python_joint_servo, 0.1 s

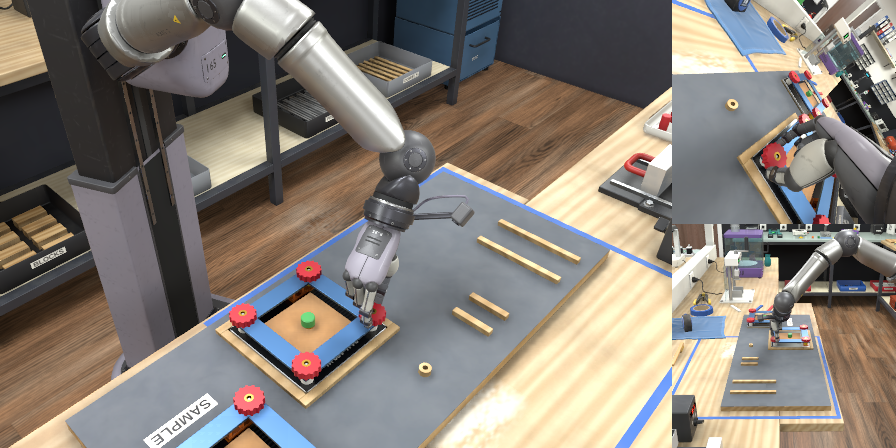R joints 125 19 5 79 118 63 -52, 530 -351 59, 0 0 -100, -20 -98 0, 16, tips 8 20 104, 16 60 105, 6 37 53, -9 36 47. Torso joints 777. Camera 690 -921 660, -28 74 -61, 94 35 0
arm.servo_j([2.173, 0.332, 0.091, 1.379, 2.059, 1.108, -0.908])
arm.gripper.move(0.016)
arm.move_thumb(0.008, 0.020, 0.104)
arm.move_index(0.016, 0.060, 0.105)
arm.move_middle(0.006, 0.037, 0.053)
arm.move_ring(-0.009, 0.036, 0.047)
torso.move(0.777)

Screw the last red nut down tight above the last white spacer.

arm.servo_j([2.171, 0.333, 0.092, 1.370, 2.070, 1.120, -0.904])
arm.gripper.move(0.002)
arm.move_thumb(0.013, 0.028, 0.103)
arm.move_index(0.015, 0.052, 0.104)
